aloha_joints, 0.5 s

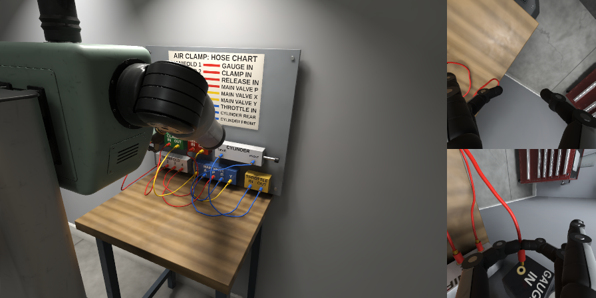R joints 59 -8 -61 57 -54 -15 38, 570 297 171, 9 74 -67, -2 67 74, 0, tips 0 -11 128, 23 87 142, 0 6 130, -23 79 145. L joints 105 79 -121 141 -78 -11 91, 307 339 153, 0 0 -100, -52 86 0, 62, tips 0 41 138, 23 -103 129, 0 -39 140, -23 -103 129. Torso joints 865. Base. Camera -295 -495 604, 85 37 -37, 41 -91 3
[1.838, 1.382, -2.112, 2.467, -1.354, -0.189, 1.595, 0.49, 0.000, 0.041, 0.138, 0.023, -0.103, 0.129, 0.000, -0.039, 0.140, -0.023, -0.103, 0.129, 1.023, -0.139, -1.071, 0.997, -0.937, -0.253, 0.665, 0.00, 0.000, -0.011, 0.128, 0.023, 0.087, 0.142, 0.000, 0.006, 0.130, -0.023, 0.079, 0.145, 0.865, 0.000, 0.000, 0.000]

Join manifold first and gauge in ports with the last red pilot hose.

[1.838, 1.382, -2.112, 2.467, -1.354, -0.189, 1.594, 0.49, 0.000, 0.040, 0.138, 0.023, -0.103, 0.129, 0.000, -0.039, 0.140, -0.023, -0.102, 0.129, 1.051, -0.159, -1.071, 0.904, -0.933, -0.205, 0.623, 0.00, 0.000, 0.008, 0.113, 0.023, 0.089, 0.140, 0.000, -0.023, 0.103, -0.023, 0.079, 0.145, 0.865, 0.000, 0.000, 0.000]
